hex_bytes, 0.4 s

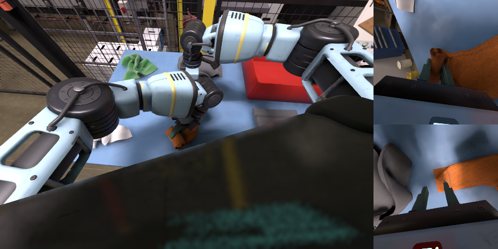R 20 426 408, -1 100 -1, -3 -1 -100, 38. L -47 460 188, -56 74 -37, 62 67 40, 22. Base. Head -17 63. Camera 490, 0 89 45, 100 0 0

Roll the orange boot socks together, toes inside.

800800800800800800A6D8007E77406B9805801CC5800800800800800
